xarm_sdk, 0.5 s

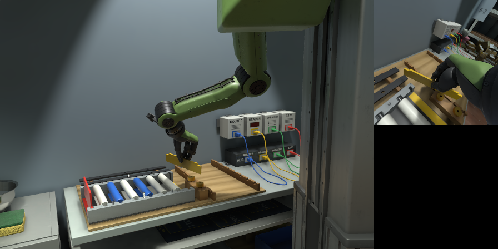R 219 -492 117, 11 -21 -97, -72 -69 7, 0, tips 15 40 124, 24 55 125, 7 55 125, -10 44 55. Base. Camera 182 591 437, 2 -98 -18, -100 -1 -3
arm.set_servo_cartesian([218.9, -492.1, 116.5, 176.0, -13.2, -45.6])
arm.set_gripper_position(3)
arm.move_thumb(15.3, 39.6, 124.3)
arm.move_index(23.8, 55.0, 125.5)
arm.move_middle(6.7, 54.8, 125.0)
arm.move_ring(-10.0, 43.6, 55.3)
base.move(0.0, 0.0, 0.0)

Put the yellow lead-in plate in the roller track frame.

arm.set_servo_cartesian([233.4, -448.4, 102.0, 174.7, -10.6, -62.6])
arm.set_gripper_position(0)
arm.move_thumb(17.0, 52.9, 119.4)
arm.move_index(22.0, 48.9, 122.9)
arm.move_middle(6.1, 48.6, 122.0)
arm.move_ring(-10.0, 43.7, 55.3)
base.move(-0.1, 0.0, 0.0)
